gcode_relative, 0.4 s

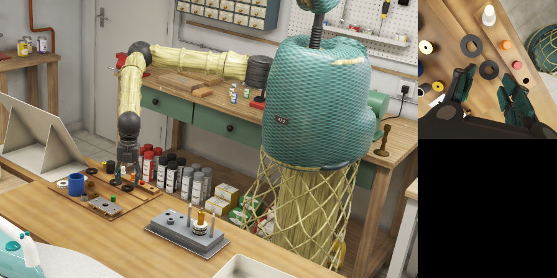R 674 -342 63, -1 0 -100, -69 73 0, 56. Camera 1878 1054 1042, -70 -59 -39, -67 74 9

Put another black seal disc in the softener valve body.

G91 G1 X0.4 Y1.6 Z-2.4
